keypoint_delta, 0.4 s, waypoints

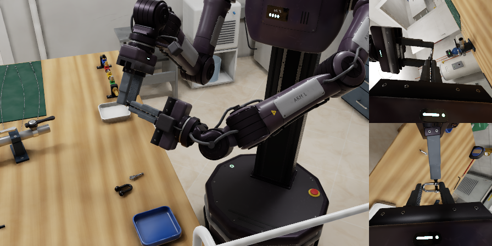R -130 505 804, -27 83 -48, -31 -55 -77, 39. L -107 508 775, -88 -14 46, -36 82 -45, 2. Camera 665, 1 58 82, 100 -1 0

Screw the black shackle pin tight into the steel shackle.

R500500500487480471511522530 L500500501499481494499517505
